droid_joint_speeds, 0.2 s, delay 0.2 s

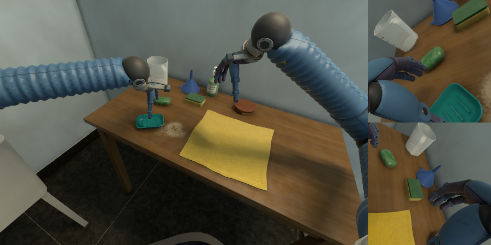R joints 60 63 -28 131 -117 99 -130, 595 -348 975, 0 0 -100, 100 0 0, 116, tips 15 -27 139, 23 111 142, 6 111 142, -11 111 137. L joints 98 25 -91 107 58 -74 68, 709 -82 844, -5 2 -100, -94 32 5, 111, tips 13 -6 147, 25 -131 135, 6 -135 140, -13 -132 133. Torso joints 243. Camera 140 -30 1289, 69 -25 -68, -30 -95 4

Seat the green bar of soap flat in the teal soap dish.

[0.02, 0.00, 0.01, 0.00, 0.01, 0.01, 0.00, 0.00, 0.000, 0.000, 0.000, 0.000, 0.000, 0.000, 0.000, 0.000, 0.000, 0.000, 0.000, 0.000, 0.03, -0.02, -0.01, -0.24, 0.39, 0.40, -0.90, 0.04, 0.000, 0.000, 0.000, 0.000, 0.000, 0.000, 0.000, 0.000, 0.000, 0.000, 0.000, 0.000, -0.007]
